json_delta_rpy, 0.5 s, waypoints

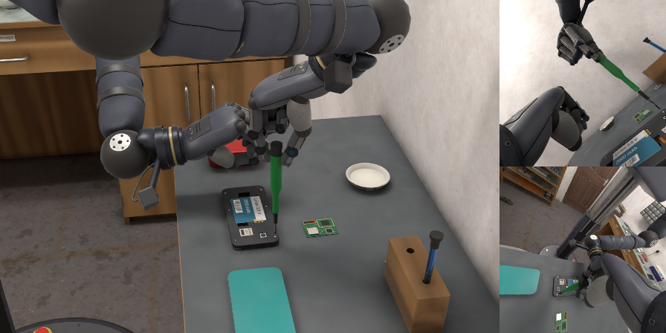R 492 -148 1027, -2 1 -100, -96 27 3, 2, tips 16 35 124, 16 59 125, 6 45 63, -10 43 56, -22 42 50. L 485 -37 959, 84 25 -49, -51 3 -86, 0, tips 21 -44 80, 18 -48 125, 6 -43 74, -10 -40 67, -22 -39 60. Base. Camera 509 -868 1489, -6 83 -56, 100 7 -1

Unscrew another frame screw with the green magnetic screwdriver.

{"right": {"position": {"x": 1.7, "y": -2.8, "z": 0.2}, "rotation": {"roll": 0.3, "pitch": -0.2, "yaw": -63.8}, "grip": 0.00, "thumb": {"thumb_x": 3.7, "thumb_y": 26.2, "thumb_z": -11.2}, "index": {"index_x": 4.7, "index_y": -26.3, "index_z": -12.5}, "ring": {"ring_x": -0.4, "ring_y": -0.6, "ring_z": -0.2}, "little": {"little_x": 0.4, "little_y": 0.0, "little_z": -0.1}}, "left": {"position": {"x": -0.3, "y": -0.7, "z": -0.1}, "thumb": {"thumb_x": 0.1, "thumb_y": 0.3, "thumb_z": -0.5}, "index": {"index_x": -0.4, "index_y": 0.3, "index_z": -0.3}, "middle": {"middle_x": 0.0, "middle_y": 0.2, "middle_z": 0.5}, "ring": {"ring_x": 0.0, "ring_y": 0.0, "ring_z": -0.1}, "little": {"little_x": 0.3, "little_y": -0.2, "little_z": 0.1}}, "base": {"forward": 0.2, "left": 0.0, "turn_left": 0.0}}
